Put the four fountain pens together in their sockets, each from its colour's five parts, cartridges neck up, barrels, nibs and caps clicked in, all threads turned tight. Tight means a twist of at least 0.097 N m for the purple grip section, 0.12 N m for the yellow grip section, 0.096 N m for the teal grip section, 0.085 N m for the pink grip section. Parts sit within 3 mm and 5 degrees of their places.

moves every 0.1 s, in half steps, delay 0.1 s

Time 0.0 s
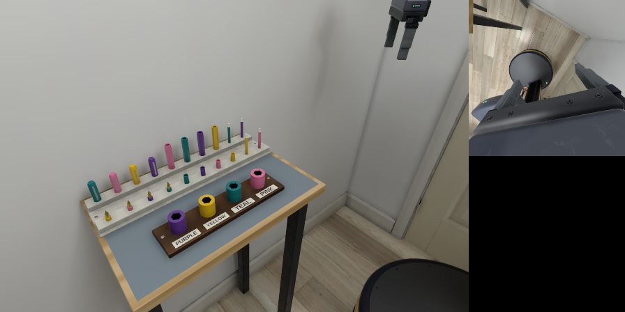C534 R602556448500600501517499599110e639459383

hold
B501502498
B503507494
B506515488
B509522482
B512529476
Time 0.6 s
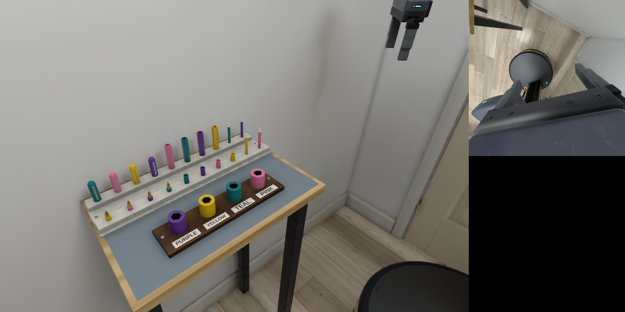C534 R602556446500600500519500598110e638459381

B515535470
B518541466
B521546461
B523551456
B525555453
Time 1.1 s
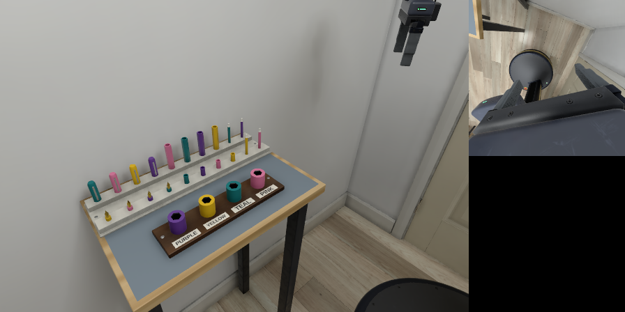C534 R601556434500600500532500595110e628459366

B526558451
B528561448
B529563447
B530563446
B529563446
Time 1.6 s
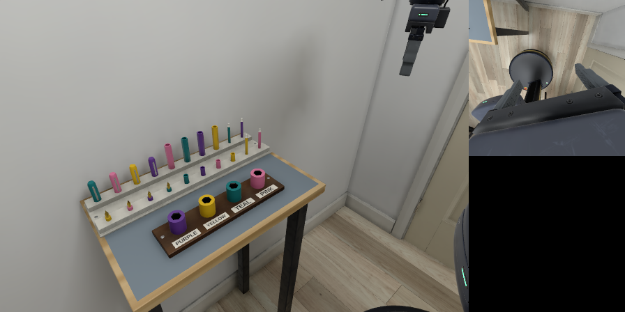C534 R595556416500600500550500587110e609459344

B529563446
B529562447
B528559449
B525556452
R502500501 B524553454
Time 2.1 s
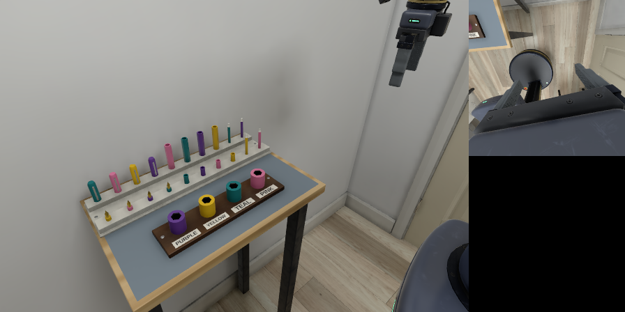C534 R585556401500600500566500575110e585459327

B521548459
B519543463
B517538468
B514531474
B510525479
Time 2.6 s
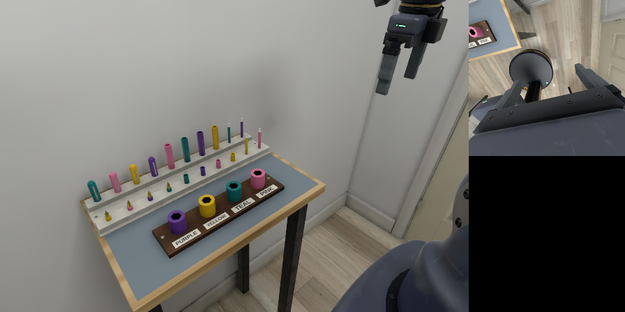C534 R577556390500600500576499565110e565459317

B507518485
B505511491
hold
hold
hold
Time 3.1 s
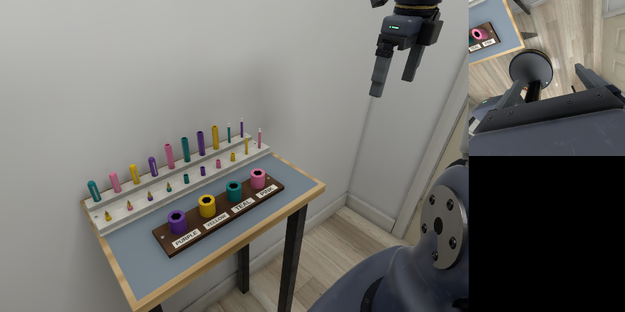C534 R574556388500600500579499562110e558459314

hold
R496500500500500500460
R482502504500500500460
R465506511500500500460
R443512520500500500460
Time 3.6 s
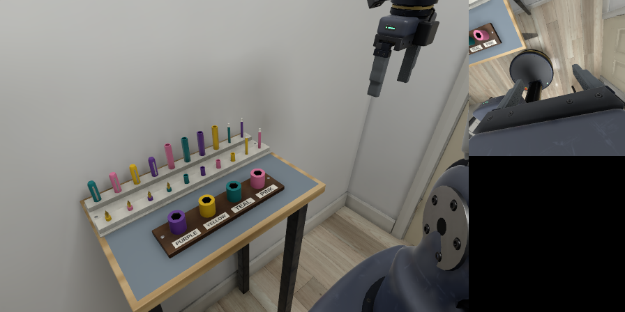C534 R572556389500600500579500562096e557459315

R422516525500500500460
R411518529500500500460
R406518531500500500460
R405520532500500500463
R406522531
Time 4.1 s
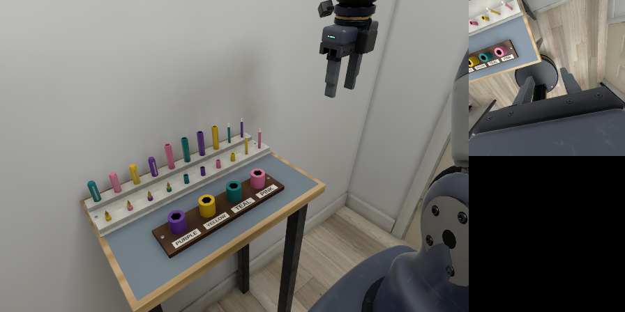C534 R549561396501600500579499562051e552461322

R409522530
R409522530
R408524531
R406526531
R408528531
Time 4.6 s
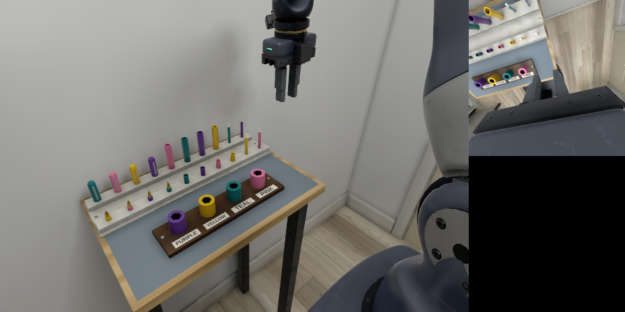C534 R523568405501600500579499562028e541467333

R410530531
R411532529
R411534529
R414540528
R419546526
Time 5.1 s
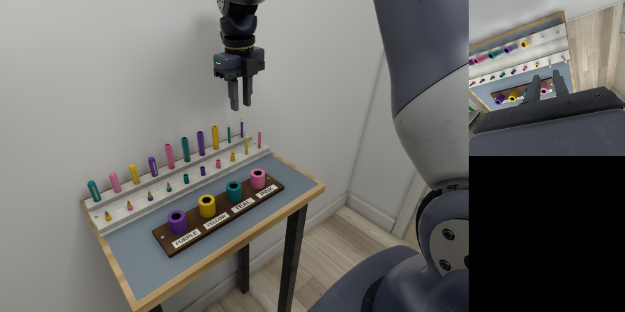C534 R497577414501600500579499562028e528478344

R433548522
R449548517
R470542510
R487532503
R497514501
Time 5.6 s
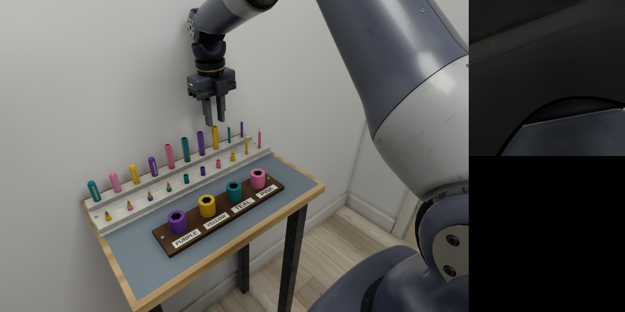C534 R483590419501600500579499562028e518491353

hold
R503498499
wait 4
R504498497
hold
hold
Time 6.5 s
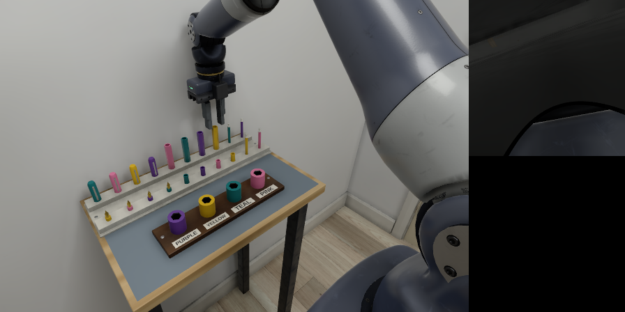C534 R483591419501600500579499562028e517492353

hold
R498512504
R496526507502500501500
R497528505
R502520501
R503512499
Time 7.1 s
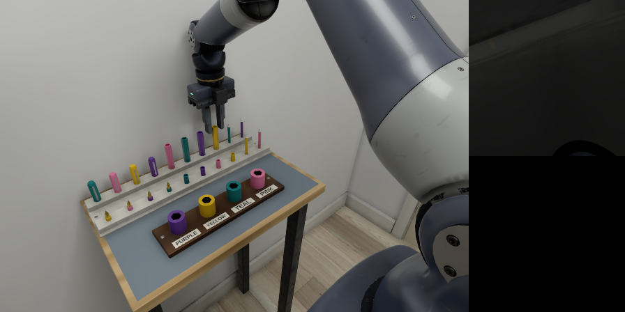C534 R482595420500600501579499562028e516494355

hold
R501500498
R501500498499500502473
hold
R502498501500500500500
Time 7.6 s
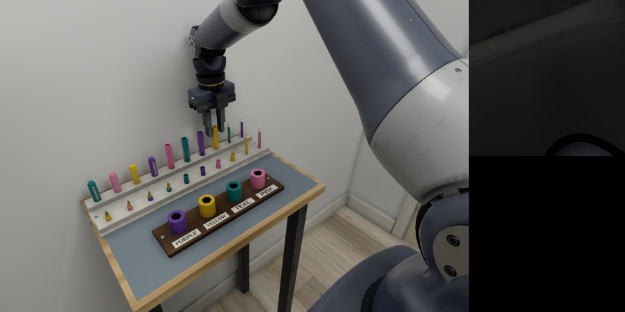C534 R482597420500600500579500562026e516495355

hold
R501498498
hold
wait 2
R501480498
R503462495
